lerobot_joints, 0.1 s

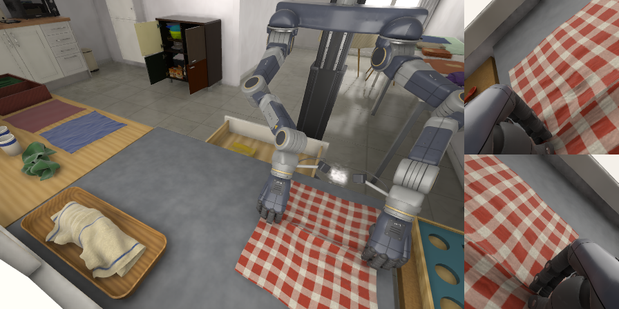R joints -7 69 -66 34 36 -55 42, 697 25 816, 0 0 -100, 100 8 0, 0, tips 15 35 125, 22 50 125, 4 50 125, -13 47 121, -28 49 110. L joints 36 76 -95 51 70 -42 20, 694 270 815, 0 0 -100, -100 6 0, 0, tips 13 -34 124, 18 -48 125, 4 -50 125, -12 -47 122, -28 -49 109. Torso joints 536. Base. Camera 1081 73 1364, -69 -35 -64, -46 89 1
{"right_j1.pos": -6.6, "right_j2.pos": 68.8, "right_j3.pos": -66.4, "right_j4.pos": 34.1, "right_j5.pos": 35.5, "right_j6.pos": -54.8, "right_j7.pos": 41.6, "right_grip.pos": 0, "right_thumb_x.pos": 15.2, "right_thumb_y.pos": 35.3, "right_thumb_z.pos": 124.6, "right_index_x.pos": 21.7, "right_index_y.pos": 50.1, "right_index_z.pos": 125.3, "right_middle_x.pos": 4.3, "right_middle_y.pos": 50.4, "right_middle_z.pos": 125.4, "right_ring_x.pos": -12.6, "right_ring_y.pos": 47.0, "right_ring_z.pos": 121.5, "right_little_x.pos": -27.8, "right_little_y.pos": 49.1, "right_little_z.pos": 109.6, "left_j1.pos": 35.7, "left_j2.pos": 76.0, "left_j3.pos": -95.2, "left_j4.pos": 51.2, "left_j5.pos": 69.8, "left_j6.pos": -41.6, "left_j7.pos": 20.2, "left_grip.pos": 0, "left_thumb_x.pos": 13.1, "left_thumb_y.pos": -34.1, "left_thumb_z.pos": 124.0, "left_index_x.pos": 17.6, "left_index_y.pos": -48.3, "left_index_z.pos": 124.7, "left_middle_x.pos": 4.2, "left_middle_y.pos": -49.9, "left_middle_z.pos": 124.9, "left_ring_x.pos": -12.4, "left_ring_y.pos": -46.5, "left_ring_z.pos": 121.9, "left_little_x.pos": -27.7, "left_little_y.pos": -49.0, "left_little_z.pos": 109.4, "t1.pos": 536.3, "forward.pos": 0.0, "left.pos": 0.0, "turn_left.pos": 0.0}

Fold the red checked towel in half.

{"right_j1.pos": -5.4, "right_j2.pos": 69.5, "right_j3.pos": -66.1, "right_j4.pos": 36.9, "right_j5.pos": 35.5, "right_j6.pos": -57.4, "right_j7.pos": 41.7, "right_grip.pos": 0, "right_thumb_x.pos": 16.9, "right_thumb_y.pos": 57.1, "right_thumb_z.pos": 116.7, "right_index_x.pos": 20.3, "right_index_y.pos": 40.8, "right_index_z.pos": 121.1, "right_middle_x.pos": 4.7, "right_middle_y.pos": 43.9, "right_middle_z.pos": 122.4, "right_ring_x.pos": -12.5, "right_ring_y.pos": 47.0, "right_ring_z.pos": 121.1, "right_little_x.pos": -27.8, "right_little_y.pos": 49.4, "right_little_z.pos": 109.6, "left_j1.pos": 36.5, "left_j2.pos": 77.3, "left_j3.pos": -94.6, "left_j4.pos": 53.4, "left_j5.pos": 69.6, "left_j6.pos": -43.4, "left_j7.pos": 21.1, "left_grip.pos": 0, "left_thumb_x.pos": 17.2, "left_thumb_y.pos": -54.7, "left_thumb_z.pos": 116.7, "left_index_x.pos": 19.3, "left_index_y.pos": -36.6, "left_index_z.pos": 119.7, "left_middle_x.pos": 4.6, "left_middle_y.pos": -45.0, "left_middle_z.pos": 122.7, "left_ring_x.pos": -12.4, "left_ring_y.pos": -47.2, "left_ring_z.pos": 121.8, "left_little_x.pos": -27.7, "left_little_y.pos": -49.0, "left_little_z.pos": 109.4, "t1.pos": 536.1, "forward.pos": 0.1, "left.pos": 0.0, "turn_left.pos": 0.0}
